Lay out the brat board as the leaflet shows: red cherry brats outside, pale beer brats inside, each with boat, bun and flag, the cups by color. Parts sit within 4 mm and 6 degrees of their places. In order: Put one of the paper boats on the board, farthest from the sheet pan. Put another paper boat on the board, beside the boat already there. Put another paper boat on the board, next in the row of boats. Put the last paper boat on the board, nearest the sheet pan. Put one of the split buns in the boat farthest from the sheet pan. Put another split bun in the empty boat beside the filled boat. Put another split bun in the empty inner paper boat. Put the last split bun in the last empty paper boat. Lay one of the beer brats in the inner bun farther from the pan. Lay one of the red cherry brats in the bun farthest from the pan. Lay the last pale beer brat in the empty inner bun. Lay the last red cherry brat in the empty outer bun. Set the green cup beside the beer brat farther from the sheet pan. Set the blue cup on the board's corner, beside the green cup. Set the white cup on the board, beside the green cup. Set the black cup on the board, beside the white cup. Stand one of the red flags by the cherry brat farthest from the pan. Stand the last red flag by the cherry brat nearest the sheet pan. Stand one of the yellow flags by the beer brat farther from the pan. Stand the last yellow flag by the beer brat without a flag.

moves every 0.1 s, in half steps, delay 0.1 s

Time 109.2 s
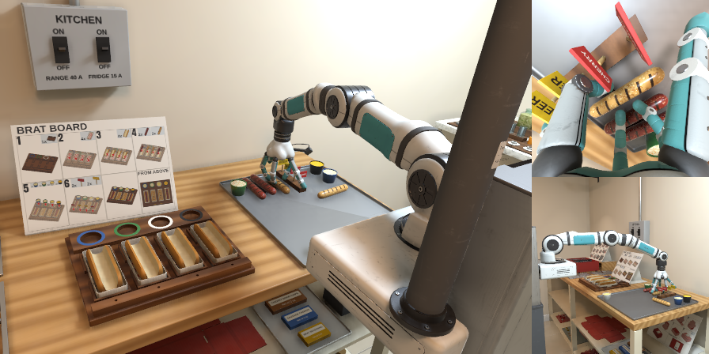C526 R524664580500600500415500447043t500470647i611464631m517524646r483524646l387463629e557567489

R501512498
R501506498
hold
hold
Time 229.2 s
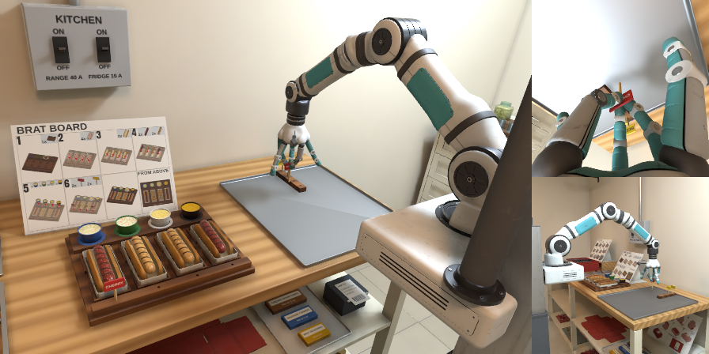C526 R532641561501600500447500585000t500493645i590471645m506507647r494507647l403469642e576525486

R466498399
R466498399t500514491i499500501m489487489r510488491
R466498399
R466498399
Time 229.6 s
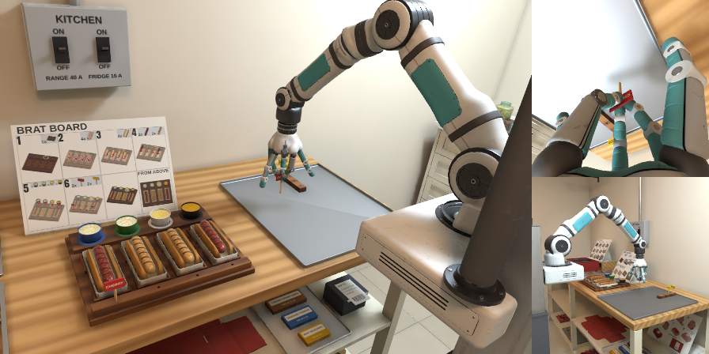C526 R524641538501600500447500585001t500493645i590471645m506507647r494507648l403469642e573515475

R468498399
R469498401
R467498401
R466498399
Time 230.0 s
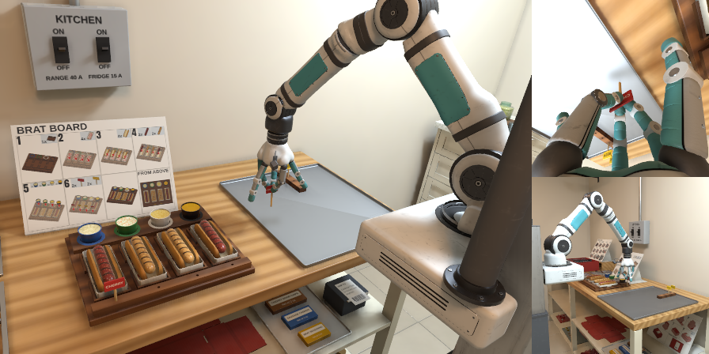C526 R515641513501600500447500585001t500494645i589471646m506507647r494507648l403469642e569508462

R466498399
R468498399
R469498401499498502500
R467498401
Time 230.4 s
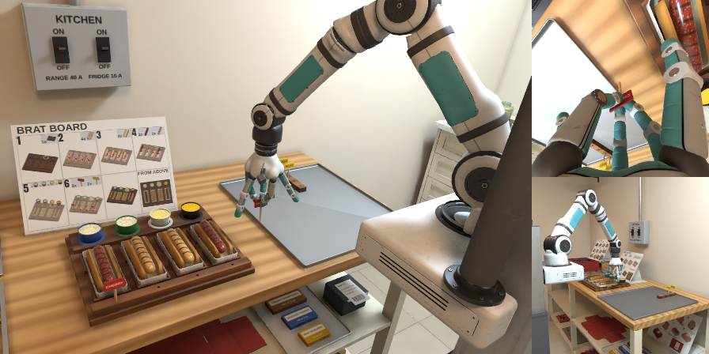C526 R508641494501600500447500585001t500494645i589471646m506507647r494507648l403469642e567506454

R466496399
R466498399
R467500401
R470504406
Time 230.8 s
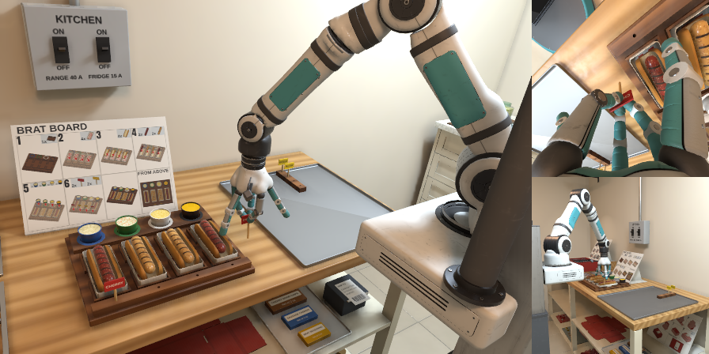C526 R500641472500600500447500585001t500494645i589471646m506507647r494507648l403469642e564504444

R474508418
R482514443t499514491m488486488r510489491
R491516467
R498510486
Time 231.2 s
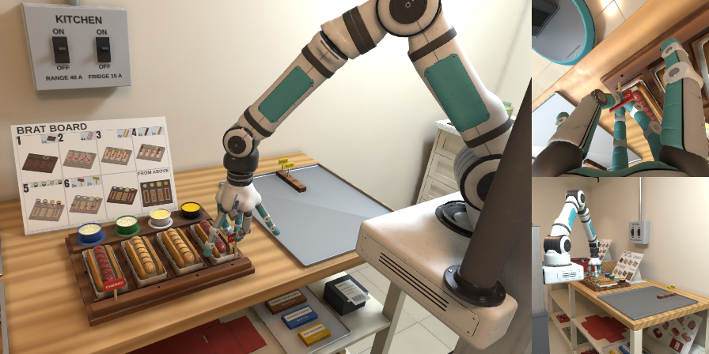C526 R493644454500600500447500585000t500494645i589471646m506507647r494507648l403469642e560506437

hold
hold
hold
hold
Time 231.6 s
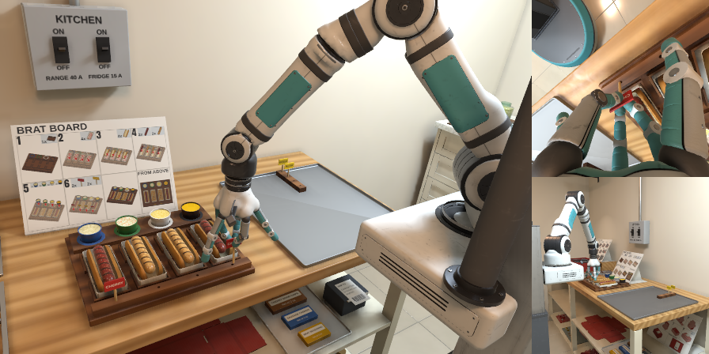C526 R493645453500600500447500585000t500494645i589471646m506507647r494507648l403469642e559506436

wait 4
R502498501502500501500
R502502501504500505500
R502504499504500505500
R502506499
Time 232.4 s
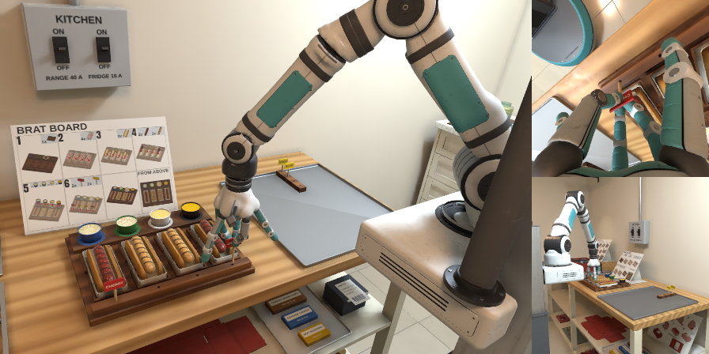C526 R493645453498600501447498585000t500494645i589471646m506507647r494507648l403469642e560506436

R504508499
R504508501
R504508501
R502508499t499514491m487486488r510490492
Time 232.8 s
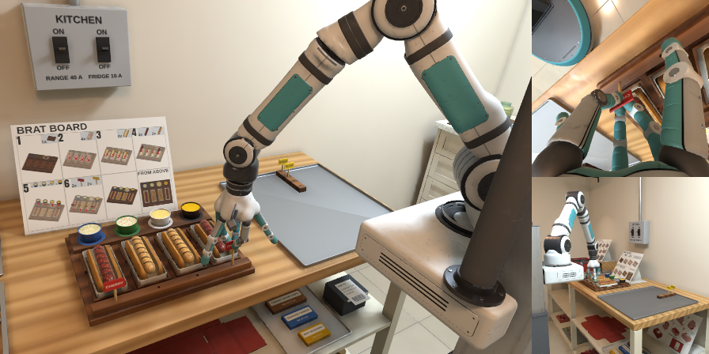C526 R493647453498600502447497585000t500494645i589471646m506507647r494507648l403469642e559506436

R502508499501500502500
R502508499
R504508499
R504506499
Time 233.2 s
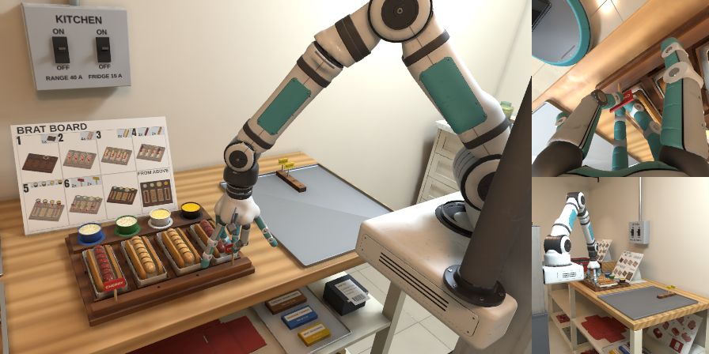C526 R493649453497600502447497585001t500494645i589471646m505507647r494507648l403469642e558507437

R504504499t499507496m493492494r505495496l499499499
R502502499t500499500m500499500r500499500l499500500
Rm500501500r500501500
hold
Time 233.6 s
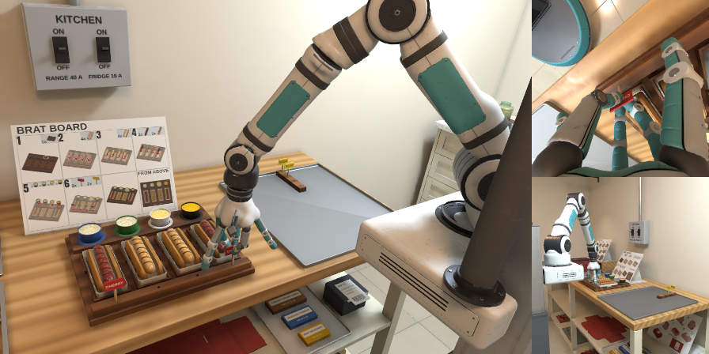C526 R493651453497600502447497585002t500493646i589471646m506508647r493508648l404469642e557508437

Rt500500499m500501499r500501499
Rt500499499i502500499r500501499
Rt500495500i503499498m502503499r498504499l499499499
Rt500491501i513496493m503504500r497504499l492497494
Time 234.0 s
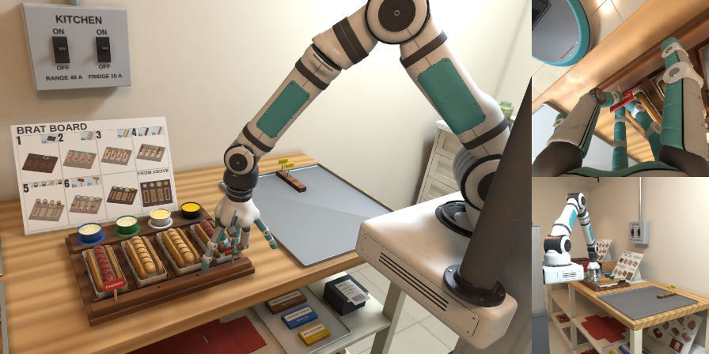C526 R493651453497600502447497585006t500492645i589471645m507509647r492510648l402469642e557508437

Rt500493501i514495491r498503499l490496492
Rt500497501i513496491l490497492
Rm500501500l492497493
Ri506498495l494498495
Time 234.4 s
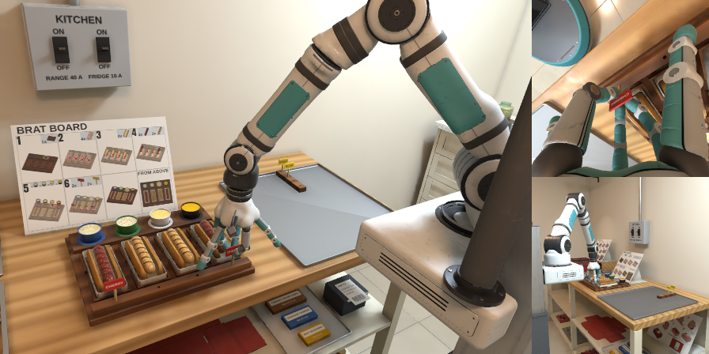C526 R493651453497600502447497585016t500484646i602467638m509513647r490513647l394465635e557508437

hold
Rl498499498
Rr501500500
R504490499i505499496
